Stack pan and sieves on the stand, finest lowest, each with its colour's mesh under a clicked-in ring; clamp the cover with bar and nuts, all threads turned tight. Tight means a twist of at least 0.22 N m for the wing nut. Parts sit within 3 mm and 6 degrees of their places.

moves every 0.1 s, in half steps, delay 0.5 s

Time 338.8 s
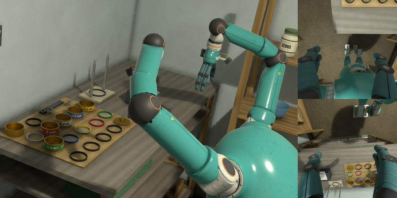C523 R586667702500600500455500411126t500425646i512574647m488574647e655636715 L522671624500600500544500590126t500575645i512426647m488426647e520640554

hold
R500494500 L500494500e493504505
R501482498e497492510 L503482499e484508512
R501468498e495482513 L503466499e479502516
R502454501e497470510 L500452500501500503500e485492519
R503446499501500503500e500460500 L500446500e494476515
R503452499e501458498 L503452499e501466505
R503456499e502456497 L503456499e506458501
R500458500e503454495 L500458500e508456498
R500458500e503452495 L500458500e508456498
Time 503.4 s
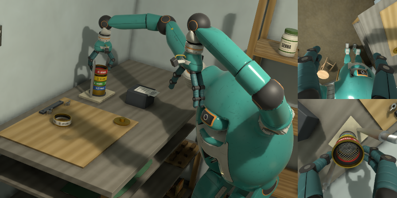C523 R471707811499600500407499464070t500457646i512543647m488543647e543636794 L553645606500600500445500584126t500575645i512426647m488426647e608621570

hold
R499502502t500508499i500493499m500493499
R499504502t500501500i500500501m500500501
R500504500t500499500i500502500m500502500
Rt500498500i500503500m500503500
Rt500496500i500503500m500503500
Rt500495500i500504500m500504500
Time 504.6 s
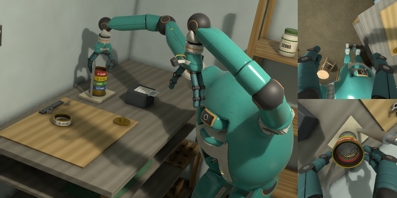C523 R471709811499600500407499464080t500451646i512548647m488548647e543636794 L553645606500600500445500584126t500575645i512426647m488426647e608621570

R499418497
R497406489
R493412475m500501500
R483446444
R473480415
R469498401
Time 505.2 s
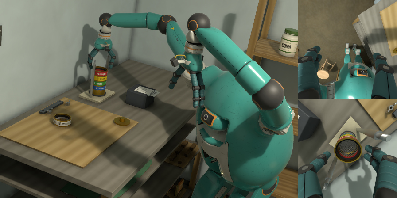C523 R471699811499600500407499464086t500448646i512551647m488550647e544635794 L553645606500600500445500584126t500575645i512426647m488426647e608621570

R468504399
R469512397
R470520400
R469528401
R470536404
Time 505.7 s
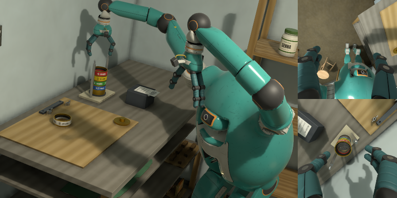C523 R467684796499600500407500464086t500448646i512551647m488551647e541635792 L553645606500600500445500584126t500575645i512426647m488426647e608621570

R472544408
R475550412
R475554412
R475554412
R473554411499500502500
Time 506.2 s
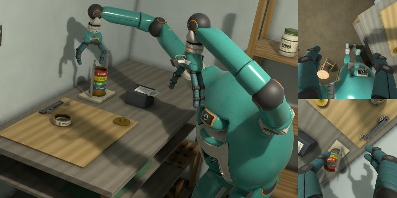C523 R459689769500600500407500464086t500448646i512551647m488551647e529642788 L553645606500600500445500584126t500575645i512426647m488426647e608621570

R472554412e456540456
R474554413e455536449
R475552414
R476556417
R478556425
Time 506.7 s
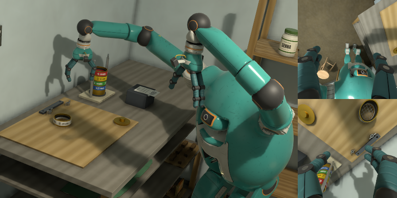C523 R452702745500600500407500464086t500448646i512551647m488551647e516654779 L553645606500600500445500584126t500575645i512426647m488426647e608621570

R484552447
R490548465
R496538484
R500528493
R500514500
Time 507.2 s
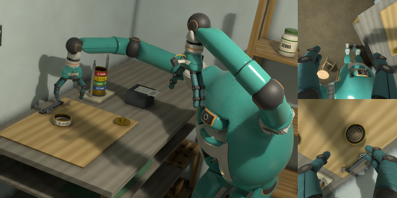C523 R445717722500600500407500464086t500448646i512551647m488551647e505664764 L553645606500600500445500584126t500575645i512426647m488426647e608621570

hold
hold
hold
R497510501
R497520501
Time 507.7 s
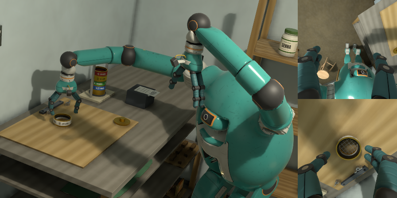C523 R444728715500600500407500464086t500448646i512551647m488551647e503669760 L553645606500600500445500584126t500575645i512426647m488426647e608621570

R499530502
R499534502
R500528500
R500518500
R500508500
hold
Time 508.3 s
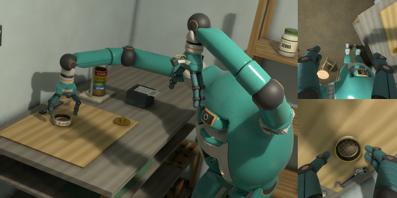C523 R443730715500600499407499464086t500448646i512551647m488551647e503671760 L553645606500600500445500584126t500575645i512426647m488426647e608621570

hold
Rt500504500i500497499m500496500
Rt500512500i500490499m500488500
Ri500489500m500488500
Rt500509500i500495500m500495500
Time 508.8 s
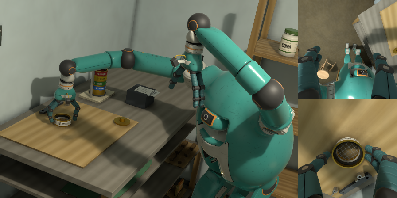C523 R443736715500600500407500464086t500448646i512551647m488551647e503673760 L553645606500600500445500584126t500575645i512426647m488426647e608621570

Rt500495500i500499500m500499500
Rt500501500i500495500m500495500
Rt500508499i500490499m500490499
Rt500514499i500488499m500488499
hold
Rt500517498i500486499m500486499
hold
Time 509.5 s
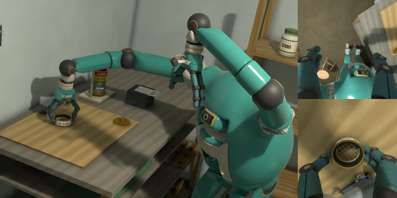C523 R443736715500600499407500464074t500454646i512544647m488544647e503673760 L553645606500600500445500584126t500575645i512426647m488426647e608621570

hold
R500484500
R500466500
R501438503
R505420512e505460512
R510414535
R519422559
R523432576
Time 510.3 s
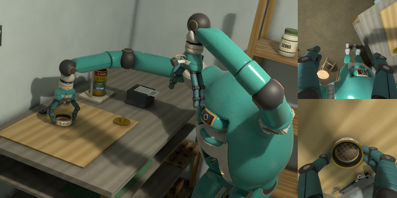C523 R443734715500600499407499464070t500455645i512541647m488541647e503671760 L553645606500600500445500584126t500575645i512426647m488426647e608621570

R526442584
R526444587
R526446587
R526446587
R525446588500502500500
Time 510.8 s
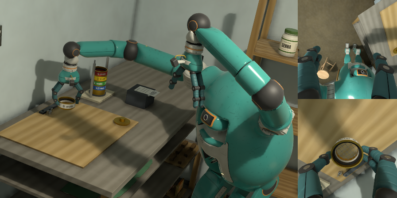C523 R446713725499600500407499464070t500455645i512541647m488541647e508660769 L553645606500600500445500584126t500575645i512426647m488426647e608621570

R525446588
R526448587
R528448588501500498500
R529452590
R529460595
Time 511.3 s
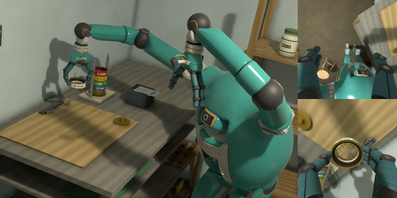C523 R453699748499600500407499464070t500455645i512541647m488541647e521649783 L553645606500600500445500584126t500575645i512426647m488426647e608621570

R529470595
R531480599
R530488600
R532494601
R531502599e523496513
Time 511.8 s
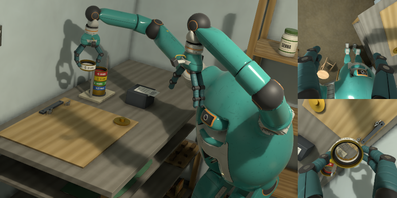C523 R460685773499600500406499465070t500455645i512541647m488541647e534639789 L553645606500600500445500584126t500575645i512426647m488426647e608621570

R525524581
R518546561
R511556534
R505554512
R502542501
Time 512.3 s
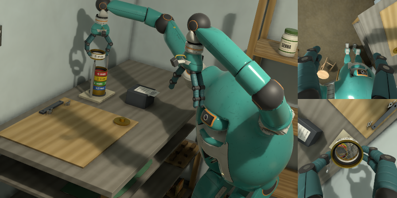C523 R468682800499600500406499465070t500455645i512541647m488541647e543634793 L553645606500600500445500584126t500575645i512426647m488426647e608621570

R500528500
hold
R498504499
R501500498
hold
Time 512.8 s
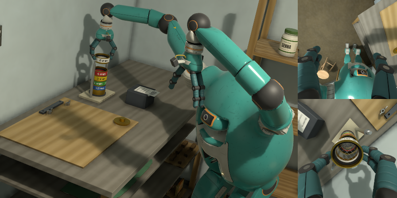C523 R471694811499600500406499465070t500455645i512541647m488541647e545635794 L553645606500600500445500584126t500575645i512426647m488426647e608621570

hold
R497506501
R496512500
R497514498
R498514499
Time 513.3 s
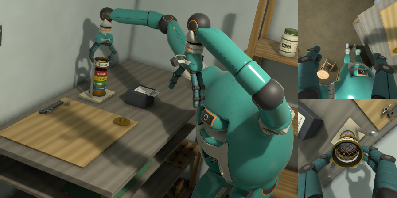C523 R471697811499600500406499465070t500455645i512541647m488541647e545635794 L553645606500600500445500584126t500575645i512426647m488426647e608621570

R498512499
R500508500
R501508498
R503506499
R503504499
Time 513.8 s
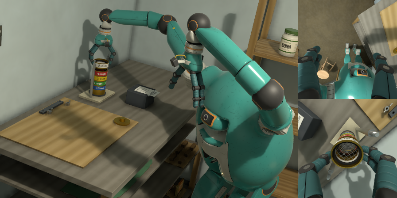C523 R471699811499600500406499465070t500455645i512541647m488541647e544636794 L553645606500600500445500584126t500575645i512426647m488426647e608621570

hold
hold
R500498500
R500500500t500513499i500490499m500490499
R500502500t500504500i500497500m500497500
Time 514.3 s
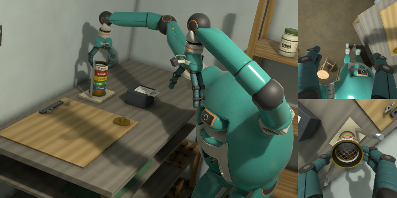C523 R471702810499600500406499465070t500455645i512541647m488541647e544636794 L553645606500600500445500584126t500575645i512426647m488426647e608621570

R500504500t500499500i500501500m500501500
Rt500498500i500502500m500502500
R500498500t500497500i500503500m500503500
R500488500t500496500i500504500m500504500
R500476500t500494500i500508500m500508500
R500470500t500497500
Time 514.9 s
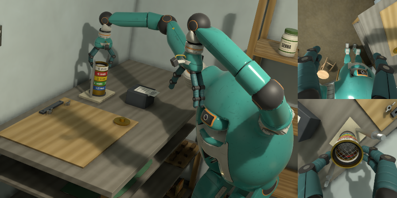C523 R471702810499600500406499465072t500453646i512542647m488542647e544636794 L553645606500600500445500584126t500575645i512426647m488426647e608621570

R500468500
R500480500
R500494500
hold
hold
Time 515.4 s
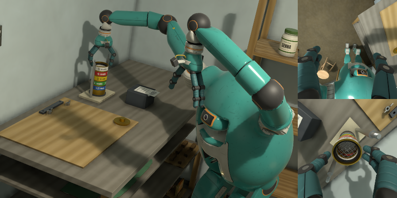C523 R471698810499600500406499465085t500447646i512549647m488549647e544635794 L553645606500600500445500584126t500575645i512426647m488426647e608621570

R500484500t500512500i500492500m500492500
R501468498t500515500i500488500m500488500
R507448488i500488500m500488500
R514440471t500505500i500488500m500488500
R527460444t500503500i500488500m500488500
R539486421t500510500i500488500m500488500
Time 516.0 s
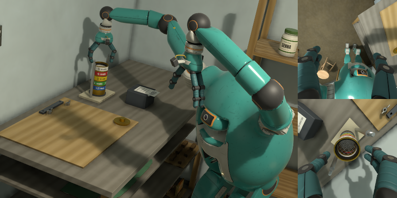C523 R471694810499600500406499465083t500450646i512550647m488550647e544635794 L553645606500600500445500584126t500575645i512426647m488426647e608621570

R545500409t500512500i500494500m500494500
R545506409t500507500i500495500m500495500
R546514407497500501500t500505500i500496500m500496500
R545522410t500504499i500495499m500495499
R543534414t500502500i500498500m500498500
